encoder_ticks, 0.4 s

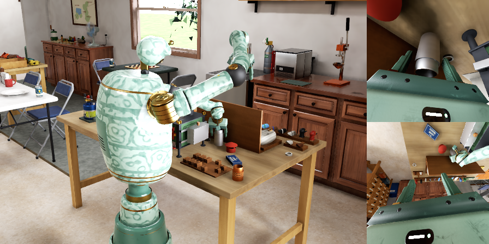R joints 115 11 -76 67 128 -110 59, 565 -8 504, 34 25 -91, -58 82 0, 66. L joints 78 28 -99 49 -138 72 -117, 643 354 68, 28 32 -90, -75 66 0, 76. Torso joints 379. Base. Camera -489 -1577 872, 40 86 -31, 91 -42 0
3361,2176,1180,2813,3507,792,2722,66,2934,2363,921,2602,478,2870,721,76,379,0,0,2048

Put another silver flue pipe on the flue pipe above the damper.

3361,2176,1180,2813,3507,792,2722,66,2931,2360,919,2599,473,2866,727,36,379,0,0,2048
